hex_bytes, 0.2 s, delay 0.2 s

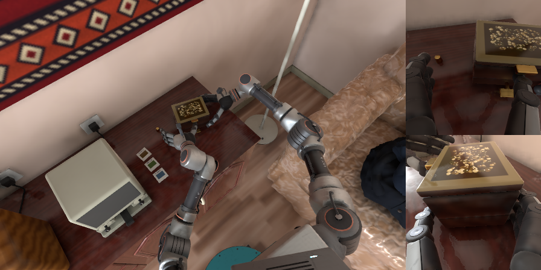R -21 972 651, -88 36 -32, -34 0 94, 126, tips 0 -73 145, 23 71 147, 0 71 147, -23 71 147. L -130 938 536, -30 50 81, 94 0 34, 126, tips 0 76 145, 23 -74 147, 0 -74 147, -23 -74 147. Camera 1748, -2 88 48, 100 3 0

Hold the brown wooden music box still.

80080080080080080017E8008138008007EB8008007EB8008007EB800800800800800800800000800800800800800800800800800800800800
